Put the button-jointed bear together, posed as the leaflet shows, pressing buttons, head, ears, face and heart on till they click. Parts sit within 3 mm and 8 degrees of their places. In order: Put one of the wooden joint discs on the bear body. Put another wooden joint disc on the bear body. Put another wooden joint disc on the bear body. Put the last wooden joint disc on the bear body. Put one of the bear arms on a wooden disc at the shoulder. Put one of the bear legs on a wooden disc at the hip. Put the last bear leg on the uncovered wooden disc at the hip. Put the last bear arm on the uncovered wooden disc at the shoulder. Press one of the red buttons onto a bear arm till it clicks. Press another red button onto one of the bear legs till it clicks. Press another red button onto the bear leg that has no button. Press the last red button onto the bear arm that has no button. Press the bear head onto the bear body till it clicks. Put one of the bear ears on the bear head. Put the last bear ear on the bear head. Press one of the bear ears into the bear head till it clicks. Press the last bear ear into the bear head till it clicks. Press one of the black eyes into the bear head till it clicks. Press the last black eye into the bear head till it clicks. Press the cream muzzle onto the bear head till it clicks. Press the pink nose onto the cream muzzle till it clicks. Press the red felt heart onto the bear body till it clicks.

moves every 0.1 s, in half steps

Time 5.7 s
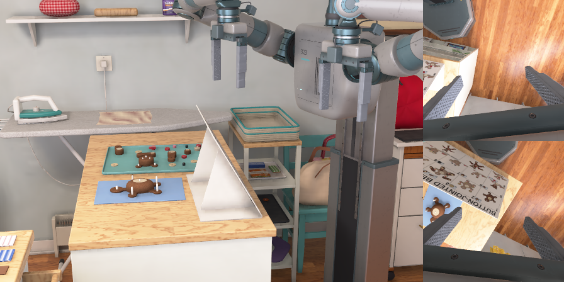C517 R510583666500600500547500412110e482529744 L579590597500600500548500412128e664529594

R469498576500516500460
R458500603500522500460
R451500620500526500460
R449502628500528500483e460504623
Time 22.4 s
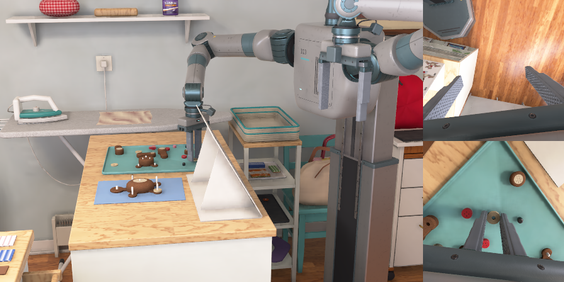C517 R481682789500600500430500428027e494581867 L578589597500600500548500412128e663529594

R446446498
R410452491e478478481
R386460481
R374466467
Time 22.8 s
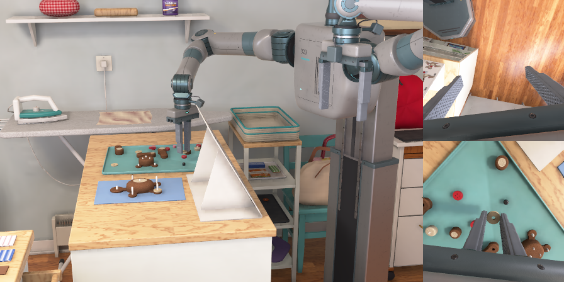C517 R469674788501600500430500428027e492578865 L579589597500600500548500412128e663529594

R372470453501502502500
R379474439
R385478426
R396482411e429498394
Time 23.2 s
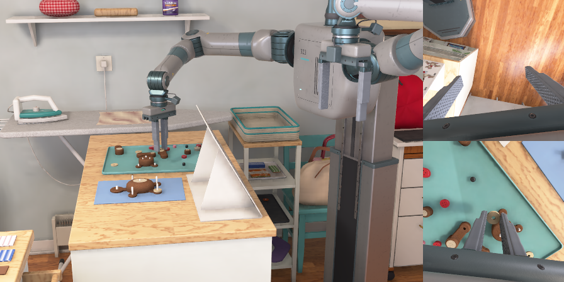C517 R447669779501600500430501429027e481577852 L578589597500600500548500412128e663529594

R407486398e430496385
R423490386499502503500e435500378
R437494378e442506378
R453496370e448504373
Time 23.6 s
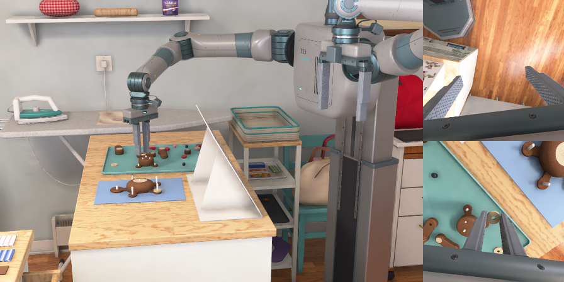C517 R433668760501600500429501429027e470577833 L578589597500600500548500412128e664529594

R468504367
R483508367
R494518376
R502524402498502501500
